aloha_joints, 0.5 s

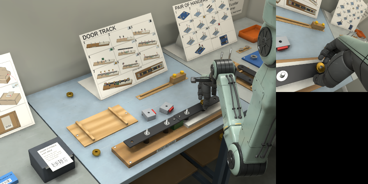R joints 23 -1 117 -4 -80 6, 521 -185 931, -1 0 -100, 87 -50 0, 47, tips 19 23 149, 31 89 150, 8 89 150, -13 49 79. Torso joints 736. Base. Camera -393 662 1812, 71 -41 -57, -48 -88 4
[0.402, -0.012, 2.044, -0.078, -1.396, 0.104, 0.40, 0.019, 0.023, 0.149, 0.031, 0.089, 0.150, 0.008, 0.089, 0.150, -0.013, 0.049, 0.079, 0.736, 0.000, 0.000, 0.000]

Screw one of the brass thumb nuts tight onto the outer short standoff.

[0.602, 0.073, 1.943, 0.420, -1.512, -0.650, 0.40, 0.019, 0.023, 0.149, 0.031, 0.088, 0.150, 0.008, 0.090, 0.150, -0.013, 0.049, 0.079, 0.736, 0.000, 0.000, 0.000]
